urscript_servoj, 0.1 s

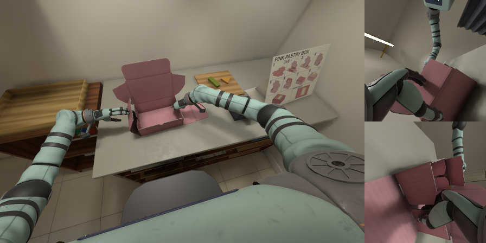R joints 48 42 -55 84 93 -46 -59, 540 -110 831, 47 4 -88, -10 100 0, 0, tips 12 32 104, 17 41 105, 2 42 104. L joints 32 35 -16 68 149 -91 -75, 501 170 899, 18 -69 -70, 10 72 -69, 70, tips 13 2 104, 17 -80 105, 3 -81 105. Torso joints 283. Base. Head -14 53. Camera 107 -17 1397, 51 -15 -85, -25 -97 2
servoj([0.8324, 0.7409, -0.9560, 1.4644, 1.6164, -0.8101, -1.0343]) # right
rq_move(255) # right
set_thumb([0.012, 0.032, 0.104]) # right
set_index([0.017, 0.041, 0.105]) # right
set_middle([0.002, 0.042, 0.104]) # right
servoj([0.5549, 0.6091, -0.2869, 1.1818, 2.5921, -1.5816, -1.3052]) # left
rq_move(35) # left
set_thumb([0.013, 0.002, 0.104]) # left
set_index([0.017, -0.080, 0.105]) # left
set_middle([0.003, -0.081, 0.105]) # left
set_torso([0.283])
set_base([0.000, 0.000, 0.0000])
set_head([-0.2496, 0.9292])

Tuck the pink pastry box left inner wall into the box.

servoj([0.8333, 0.7351, -0.9580, 1.4512, 1.6249, -0.8141, -1.0426]) # right
set_thumb([0.019, 0.066, 0.084]) # right
set_index([0.014, 0.011, 0.085]) # right
set_middle([0.004, 0.034, 0.100]) # right
servoj([0.5546, 0.5358, -0.2816, 1.2185, 2.4722, -1.5029, -1.3390]) # left
rq_move(32) # left
set_thumb([0.013, 0.001, 0.104]) # left
set_index([0.018, -0.081, 0.105]) # left
set_base([0.000, 0.000, 0.0002])
